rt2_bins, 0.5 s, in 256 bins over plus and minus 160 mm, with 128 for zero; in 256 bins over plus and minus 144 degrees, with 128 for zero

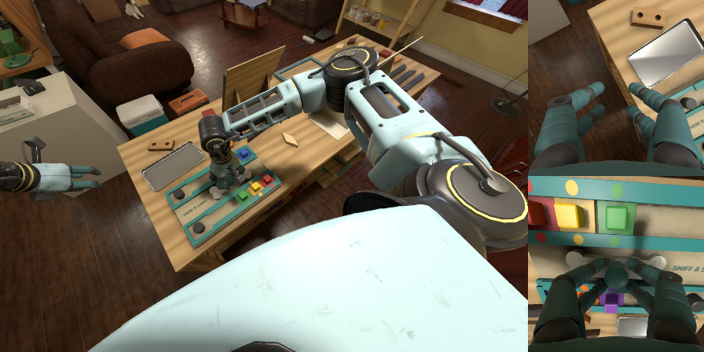R 415 -59 68, 0 0 -100, -24 97 0, 26, tips 19 -21 131, 19 21 131, -19 21 131, -19 -21 131. L 543 301 165, 40 -13 -90, -31 -95 0, 32, tips 19 24 131, 19 -23 131, -19 -24 131, -19 24 131. Base. Camera 112 -29 603, 42 -23 -88, -47 -88 0

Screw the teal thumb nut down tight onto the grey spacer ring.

0 128 128 128 128 128 181 196 128 128 128 128 128 128 128 128 128 128 128 128 128 128 128 128 128 128 182 128 128 128 128 128 128 128 128 128 128 128 128 128 128 128
